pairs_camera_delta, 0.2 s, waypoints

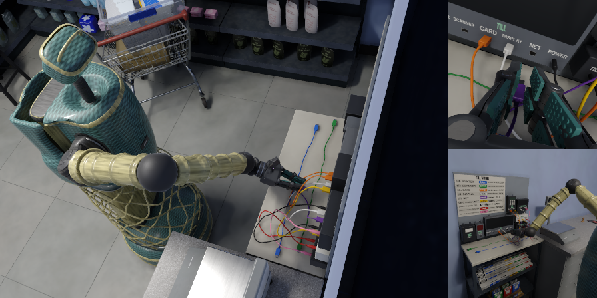R 291 137 1551, 93 36 4, -30 82 -48, 15. Base. Camera 1503, -15 -54 -83

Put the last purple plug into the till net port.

position x=+10 y=+11 z=-6 rotation rx=-0.6 ry=+4.0 rz=+1.6 grip=-15 | base forward=+0 left=+0 turn_left=+0.0
